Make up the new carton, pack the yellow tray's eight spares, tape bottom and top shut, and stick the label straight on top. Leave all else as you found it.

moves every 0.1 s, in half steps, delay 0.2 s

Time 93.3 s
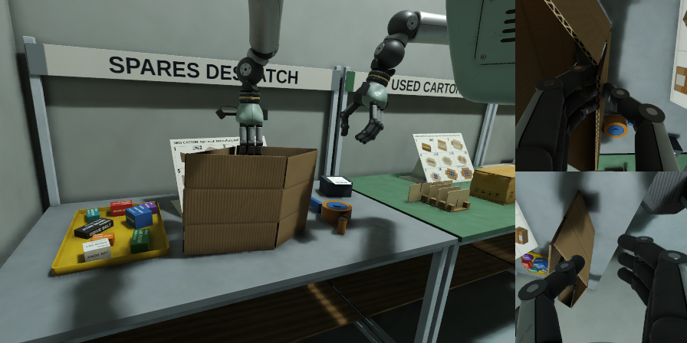C514 R564525452469594487567512427040t500471645i523528647m500528647r477528647e655451472 L495542454501600495479505598000t500508644i523492646m500493645r477494646e502445386

R396522487489484498500
R406524487489488498500
R416526488492490498500
R442532487497494499500 L501498494499500503500
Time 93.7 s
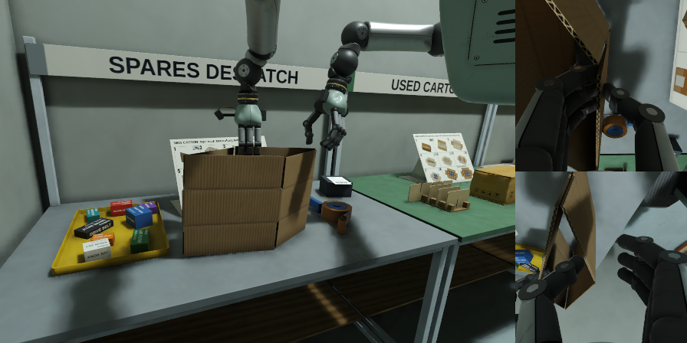C514 R540530451475593475576503435040t500471645i523528647m500528647r477528647e628453476 L494542454502600495479505598000t500508644i523492646m500493645r477494646e501445385

R470540484500498500500
R489544484
R495544482501498502500t500501500i500499500m500499500r500499500
R518546463512468496500t500504500i500496500m500495500r500495500
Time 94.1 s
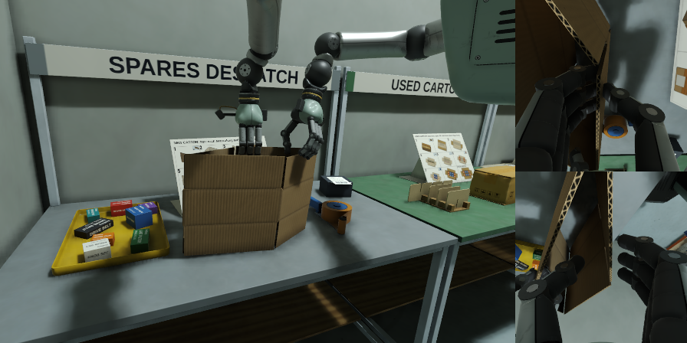C514 R529539448477593471578500438040t500471645i523528647m500528647r477528647e618458476 L495542454501600495479505598000t500508644i523492646m500493645r477494646e502445386

R549548444528432488500i500495500e443488491
R573544444537414487500t500504500i500495500m500495500r500495500e450478491 Lt500475485i500516493r500514494
R590538457539408490500t500499500i500495500m500495500r500496500e464482493
R604530481535406495500t500507498i500498499m500498499r500498499e503484501
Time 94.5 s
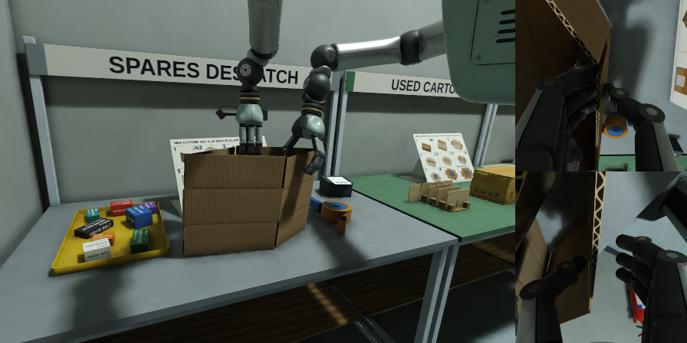C514 R536549440491597478595502468034t500472645i523524647m500524647r477524647e609457474 L495542454501600495479505598000t500508644i523493646m500493645r477494646e502445386

R615518505529402499500t500519495i500494498m500494498r500494498
R613510533517402500500t500530489i500490496m500489496r500489496
R601502554507402500500t500530488i500488496m500488496r500487496
R582498565502408499500t500521491i500489497m500489497r500489497
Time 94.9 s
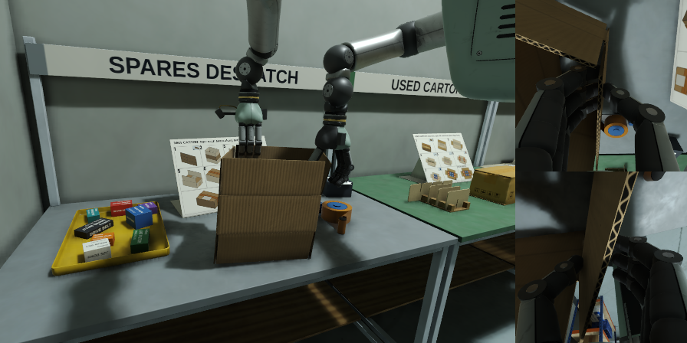C514 R558554439499600499592501539024t500477643i523519645m500519645r477519645e618454476 L495542454501600495479505598000t500508644i523492647m500493645r477495646e502445386

R564498568502414499500t500487506i500507503m500507503r500508503 Li500518491m500513493r500511495
R545498561502426499500t500480509i500509504m500510504r500511504
R529498553502442499500t500478509i500510504m500511504r500511504
R516498533502464499500t500485505i500504501m500505501r500505501
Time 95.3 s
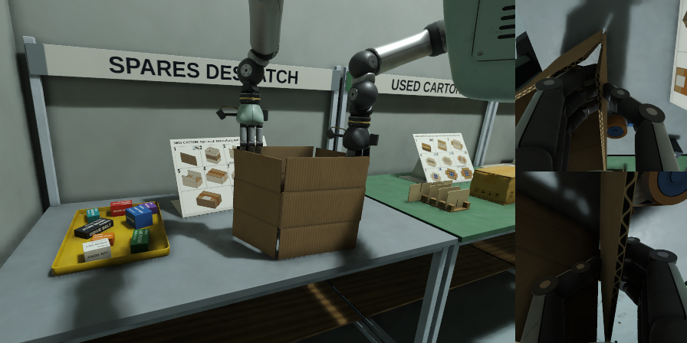C514 R574554454500600500548500588008t500488641i523515645m500514645r477513644e638451476 L495542454501600495478505597000t500509644i523491647m500493645r477496645e502445386

Rt500492502i500500499m500501500r500501500 Li500520490r500510496
Rt500497501i500498500
R498498494500502500500t500500499i500501500m500501500r500502500
R483498465500530500500t500498498i500505500m500505500r500505500e469498504 Le507504503
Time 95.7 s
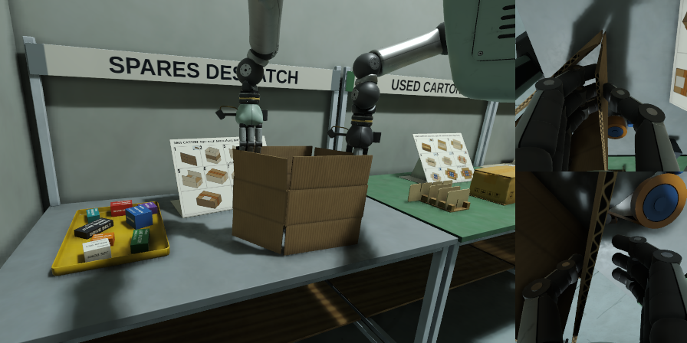C514 R577554460500600500528500596035t500468648i523521646m500521647r477520646e641451476 L495542454501600495478505597000t500509644i523491647m500493645r477496645e502445386

R464498430500568500500t500500498i500504500m500504500r500504500e437502507 Le505504504
R447498417500586500500t500502498r500503500e414512506
R432498420500590500500t500501498i500505500m500504500r500505500e402514500 Le509506506
R438498438498576501500t500498499i500508500m500507500r500508500e414512496
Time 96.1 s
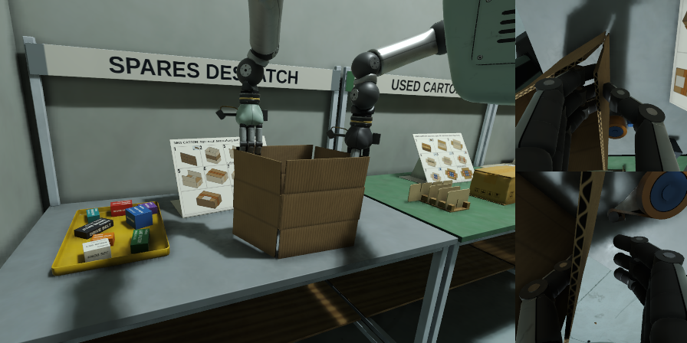C514 R572554450500600500557500582039t500467646i523524647m500524647r477524646e630452476 L495542454501600495478505597000t500509644i523491647m500493645r477496645e502445386

R452498463498554501500t500494499i500510500m500510500r500510500 L502498496
R463498475498542501500t500492500i500511500m500511500r500510500
R466498480500538500500
R474498484500526500500
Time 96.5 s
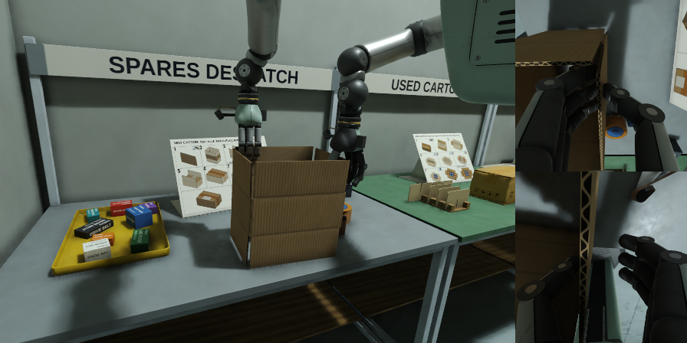C514 R560554440500600500590500544049t500466645i523532647m500532647r477532647e615454475 L494542454501600495479505598000t500509644i523492647m500493645r477496646e502445386

R486498490r500502500
R497498495500502500500
R501498497
hold
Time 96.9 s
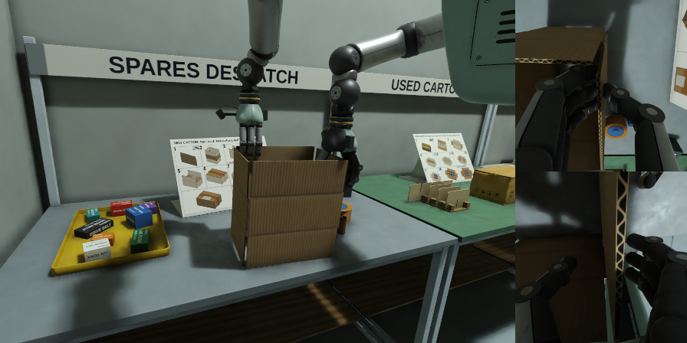C514 R555554437500600500596500529059t500461645i523538647m500538647r477537647e610454475 L495542454501600495479505598000t500509644i523492647m500493645r477496646e502445386

R501468497e497466499 Le508504504
R501422497e497412495 Li500520489m500512494r500510495
R499394496e503390491
R501388494e511392485
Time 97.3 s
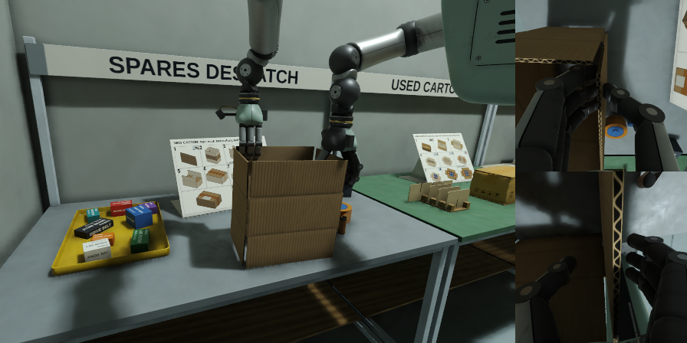C514 R555549438500600500596500529059t500461645i523538647m500538647r477537647e611445474 L495542454501600495479505598000t500509644i523492647m500493645r477496646e502445386

R493408517e517420486
R478440549
R466468577 L501498497
R460482596t500501500m500499500
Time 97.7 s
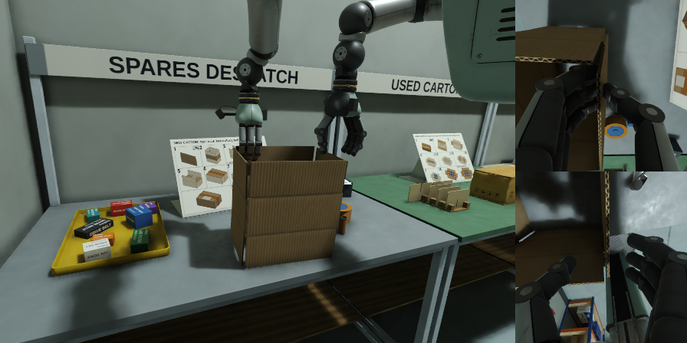C514 R554528440500600501596500529059t500461645i523538647m500538647r477537647e614428472 L495542454501600495479505598000t500509644i523492647m500493645r477495646e502445386

R459492602498496501500t500504500i500496500m500496500r500496500 L495496493500498500500
R456492598499492503500t500505500i500493500m500495500r500495500e486500497 L491496487500490500500
R457490596498486508500t500505500i500495500m500495500r500495500e486500497 L480496478501476502500
R458488597495476513500t500505500i500495500m500495500r500495500e493504500 L466496465501460502500
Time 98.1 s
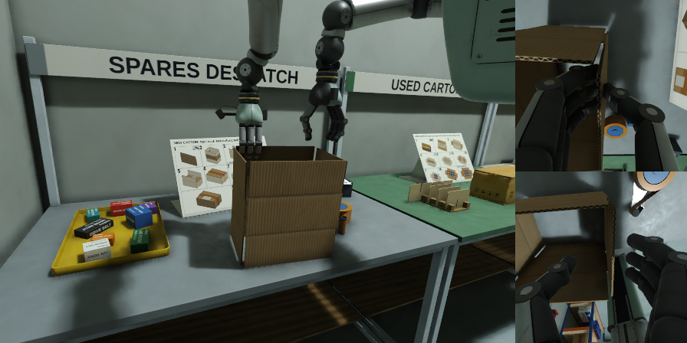C514 R545525462499600499595501531056t500462645i523537647m500536647r477536647e614428472 L494542454501600495477505597000t500509644i523492646m500493645r477495646e501445385

R462490597494470516500t500505500i500495500m500495500r500495500 L455496460500452500500
R463492594495468518500t500502500i500499500m500499500r500499500 L455498460500450500500t500475485i500517490r500513494
R471494574496474515500t500510498i500495499m500495499r500495499 L458498456500440500500
R482494544500486510500t500502500i500498500m500498500r500498500 L460498450500428500500e449498458
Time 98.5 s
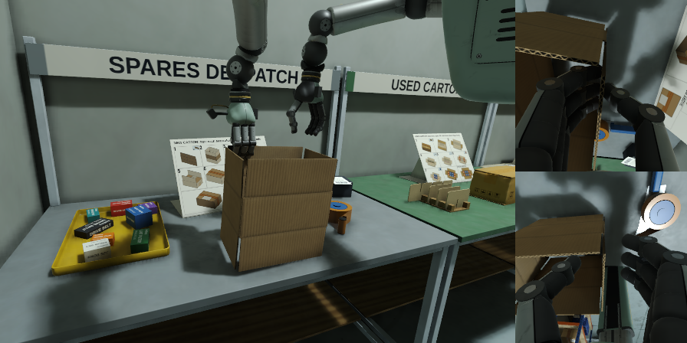C514 R536523484491599493587512547045t500467645i523530647m500530647r477530647e612429472 L486541448502600496449505586000t500509644i523494646m500493645r477493646e491445378

R491496518t500505499i500497500m500497500r500497500 L468498444500420500500e447500452
Rt500499500i500499500m500499500r500500501 L477496443502416499500i500516491r500515493e450498449
L487498446501414497500e458502454
R501496494500500500500 L495500455499416498500e469500463
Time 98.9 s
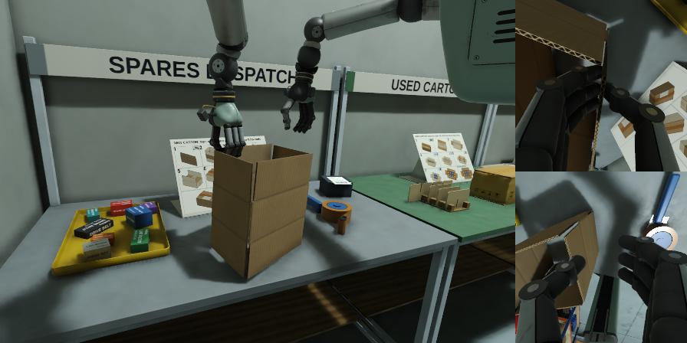C514 R532523493485598490582517555038t500472644i523528647m500528647r477528646e610430472 L478541438504600498411504546000t500509644i523494645m500493645r477493646e477444366

Rm500501500 L508502465499418498500e477504470
R502500499i500501500 L516502477499422498500e482512478
L521502481499426498500e491506487
L522502482499432498500e492500489
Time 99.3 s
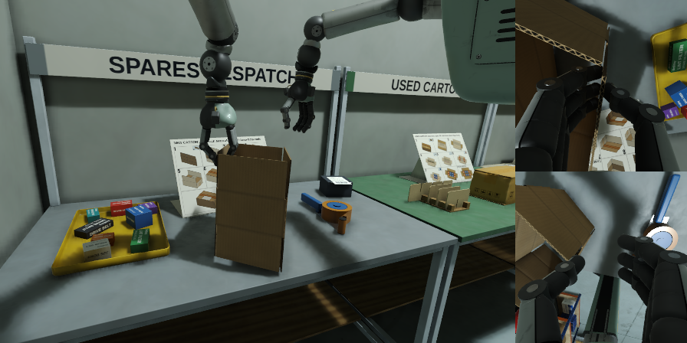C514 R532523493486598490582517555039t500471644i523527646m500528647r477528647e610430472 L478542430505600501401505485000t500509644i523494645m500493645r477493646e471445358

L523502470499452498500e487504482
L524500454
L523502442
L522500444499500498500
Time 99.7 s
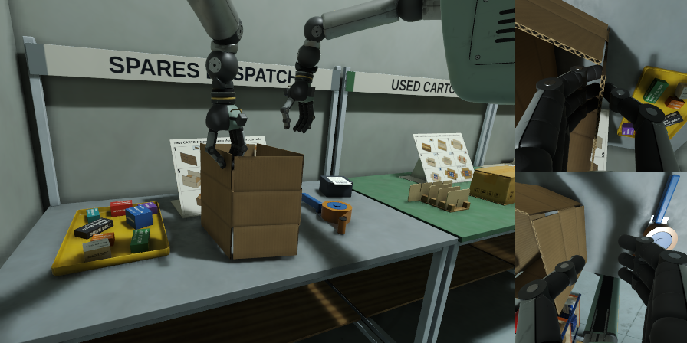C514 R532523493485598490582518555040t500471644i523528646m500528647r477528647e610430472 L483542425504600503416505446000t500509644i523494645m500493645r477493646e467445352

L518500456
hold
hold
L502498499
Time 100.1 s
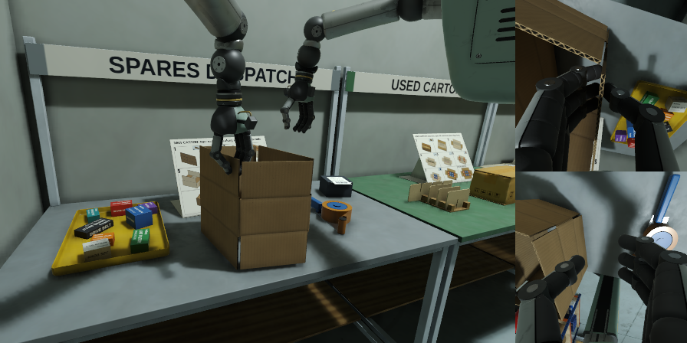C514 R532523493486598490582517555040t500471644i523528646m500528647r477528647e610430472 L486543415504600503416505446000t500509644i523494645m500493645r477493646e464445346

Li500515492
hold
L502498496 B501501500
L505498494 B502503498
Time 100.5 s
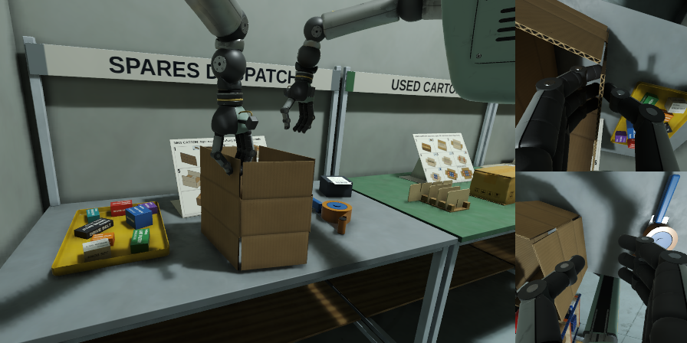C514 R532523493486598490582517555040t500471644i523528646m500528647r477528647e610430472 L487543415505600503416505446000t500509644i523494645m500493645r477493646e464445346

L506500491500498500500 B503504497
L506500491 B503505496
L509498491499498498500 B504507494
L512498489499496498500 B506508493
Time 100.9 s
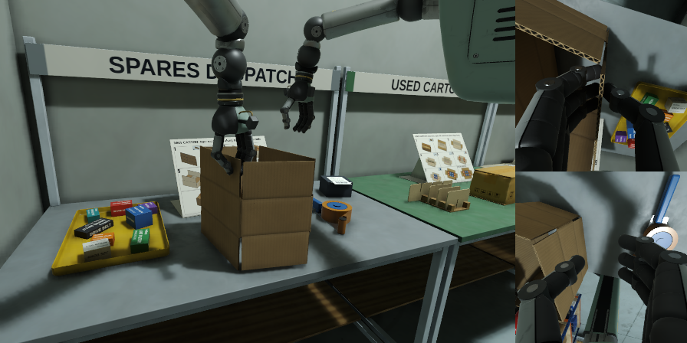C514 R532523493485598490582517555040t500471644i523528646m500528647r477528647e609430471 L486543415504600503416505446000t500509644i523494645m500493645r477493646e462445346

L515500487500496500500 B507509492
L515500487500496500500 B507510491
L518498487 B508511490
L518498484499496498500 B509512490
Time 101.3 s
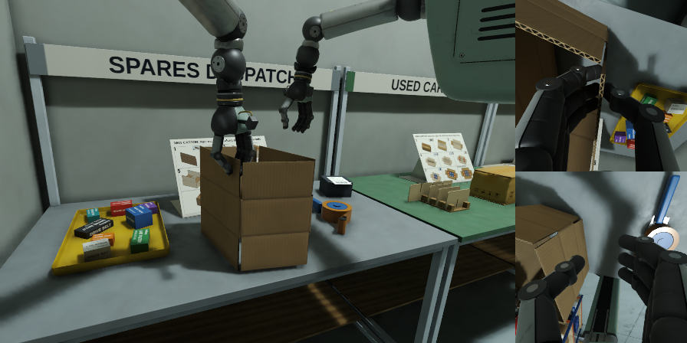C514 R531523494485598491583517553040t500471644i523528646m500528647r477528647e608430470 L486543415504600503416505446000t500509644i523494645m500493645r477493646e457446348

L520500483499494498500 B509512490
L518500484 B509512489
L520498484500496500500 B509513489
L522498485500494500500e502494503 B509513489
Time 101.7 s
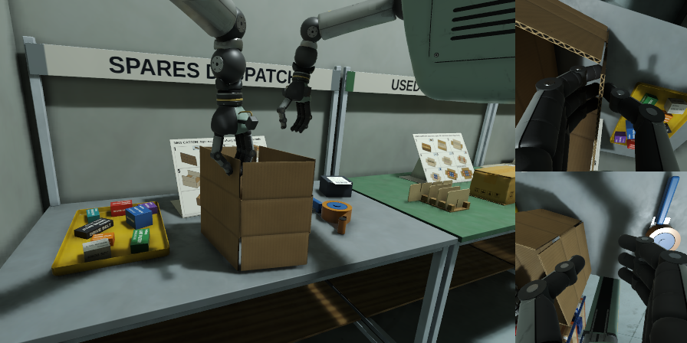C514 R529523495485598491585517550040t500471644i523528646m500528647r477528647e605430469 L486543414505600503416506446000t500508644i523494645m500493645r477493646e450446351

L520500484e504496505 B509513489
L520498483499496498500 B509513489
L518498485499494498500 B509513489
L517498486 B509512489
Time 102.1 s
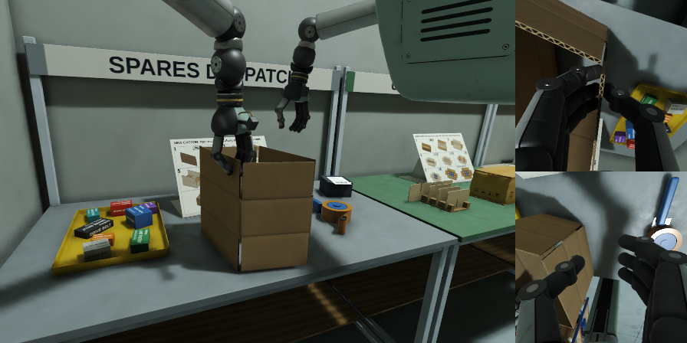C514 R528523496485598492586517547040t500471644i523528646m500528647r477528647e603430468 L486543414504600503416505446000t500509644i523494645m500493645r477493646e444446354

L517498486500496500500r500516492 B508511490
L516500488 B507510492
L515500489499496501500 B506509493
L513498488 B506507493
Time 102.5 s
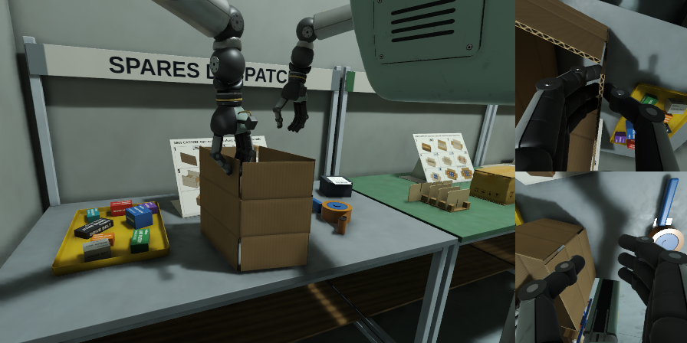C514 R526523498484598492588517544040t500471644i523528646m500528647r477528647e601430467 L486543414505600503416506446000t500509644i523494645m500493645r477493646e438446358

L512498489499498499500 B505506494
L509498492499498499500 B504505495
L506498495 B503504496
L504498496
